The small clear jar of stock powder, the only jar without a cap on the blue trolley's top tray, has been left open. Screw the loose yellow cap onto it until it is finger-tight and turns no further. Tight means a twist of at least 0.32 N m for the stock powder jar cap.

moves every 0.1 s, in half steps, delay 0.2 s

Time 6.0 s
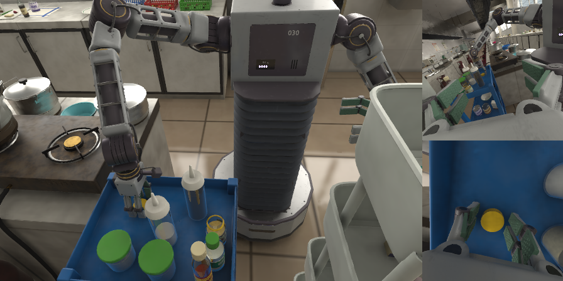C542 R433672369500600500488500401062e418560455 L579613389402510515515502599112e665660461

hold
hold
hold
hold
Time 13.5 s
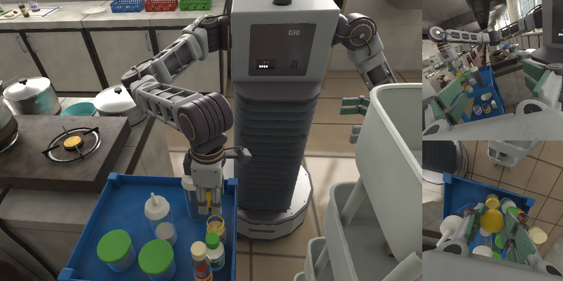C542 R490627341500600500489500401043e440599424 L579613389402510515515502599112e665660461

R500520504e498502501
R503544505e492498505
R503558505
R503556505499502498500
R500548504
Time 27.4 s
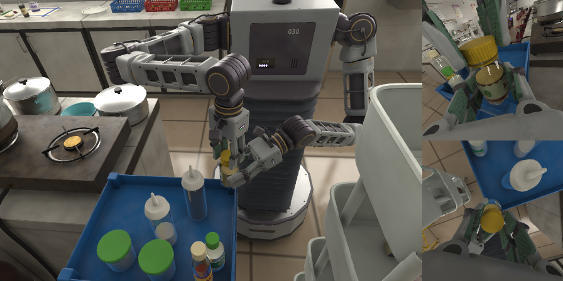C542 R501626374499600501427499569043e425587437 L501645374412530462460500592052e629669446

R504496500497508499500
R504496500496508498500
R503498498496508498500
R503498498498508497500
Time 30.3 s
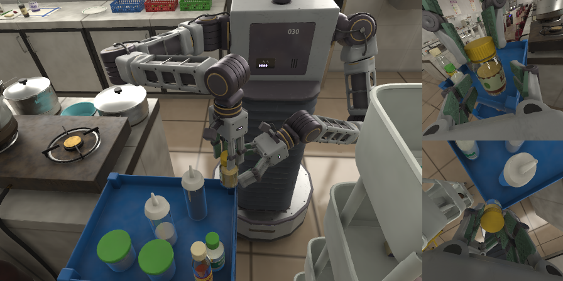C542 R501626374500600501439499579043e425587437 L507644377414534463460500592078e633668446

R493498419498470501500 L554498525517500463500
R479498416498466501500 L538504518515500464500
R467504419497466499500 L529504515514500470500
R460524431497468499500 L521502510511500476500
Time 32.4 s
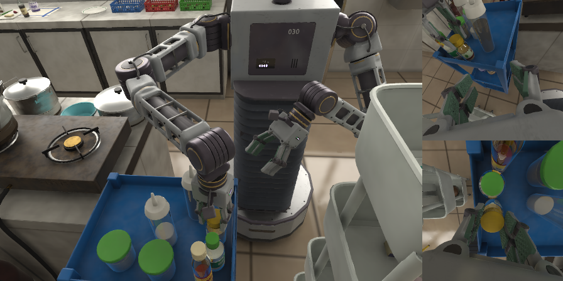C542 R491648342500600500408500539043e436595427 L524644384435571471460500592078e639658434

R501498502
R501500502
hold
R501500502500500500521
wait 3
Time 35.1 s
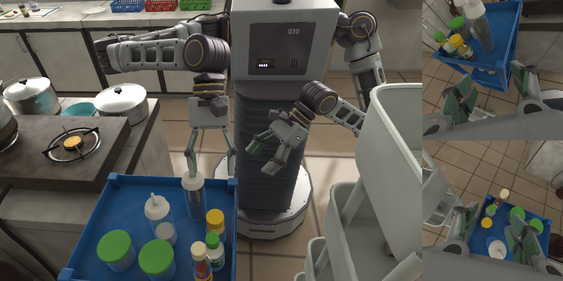C542 R491606346501583444400500499067e418583445 L524644384435571471460500592078e639658434

R503498501
hold
hold
hold
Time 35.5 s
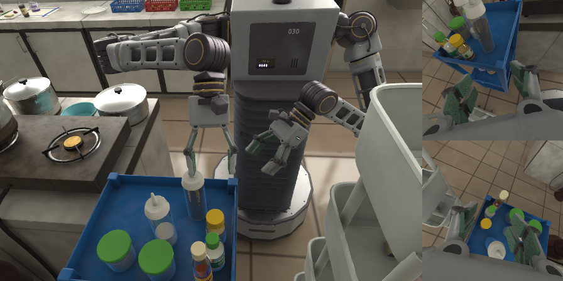C542 R491606346501582443400500498070e418583445 L524644384435571471460500592078e639658434

hold
hold
hold
hold
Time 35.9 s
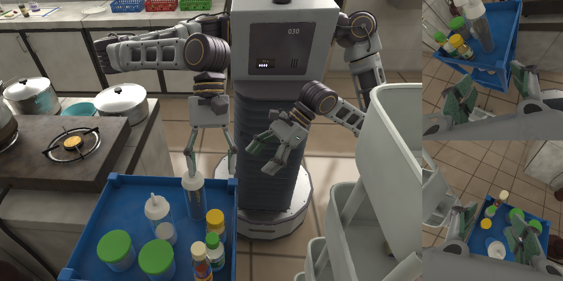C542 R491606346501582443400500498070e418583445 L524644384435571471460500592078e639658434

hold
hold
hold
hold
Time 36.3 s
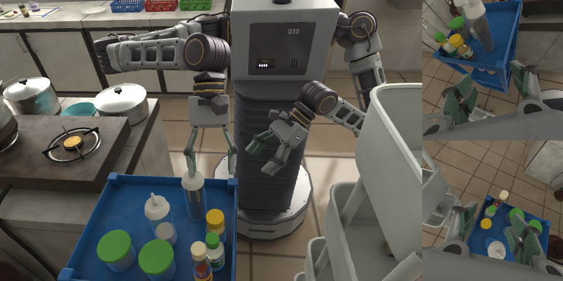C542 R491606346501582443400500498070e418583445 L524644384435571471460500592078e639658434

done
